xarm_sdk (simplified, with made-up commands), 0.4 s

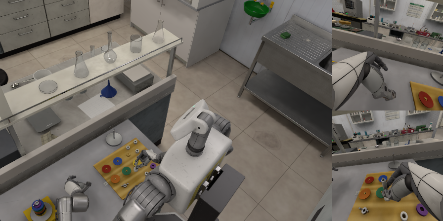R 361 -45 107, 27 60 -75, 91 -41 0, 0, tips 16 38 135, 17 61 136, 7 48 73, -11 45 64. L 519 233 99, 22 -68 -70, -95 -31 0, 45, tips 12 -9 134, 16 -93 136, 7 -47 81, -11 -43 72. Camera -155 612 1523, 35 -58 -74, -77 -63 13
right.set_servo_cartesian([361.0, -44.9, 106.6, -179.8, -41.2, 65.4])
right.set_gripper_position(1)
right.move_thumb(16.4, 38.2, 134.8)
right.move_index(17.2, 61.3, 136.1)
right.move_middle(6.8, 47.5, 72.9)
right.move_ring(-10.8, 44.6, 64.2)
left.set_servo_cartesian([519.0, 232.5, 99.1, 180.0, -45.3, -71.9])
left.set_gripper_position(366)
left.move_thumb(11.7, -9.0, 134.3)
left.move_index(16.3, -92.8, 135.7)
left.move_middle(6.7, -46.9, 80.7)
left.move_ring(-10.6, -43.4, 71.8)

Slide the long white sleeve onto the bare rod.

right.set_servo_cartesian([441.9, -79.7, 135.7, -180.0, -40.8, 59.3])
right.set_gripper_position(0)
right.move_thumb(17.4, 46.1, 132.7)
right.move_index(18.4, 53.4, 133.8)
right.move_middle(6.7, 47.4, 73.3)
right.move_ring(-10.7, 44.6, 64.1)
left.set_servo_cartesian([519.6, 232.3, 99.0, 179.9, -45.3, -71.9])
left.set_gripper_position(364)
left.move_thumb(11.6, -9.3, 134.3)
left.move_middle(6.7, -46.9, 81.1)
left.move_ring(-10.8, -43.4, 72.1)
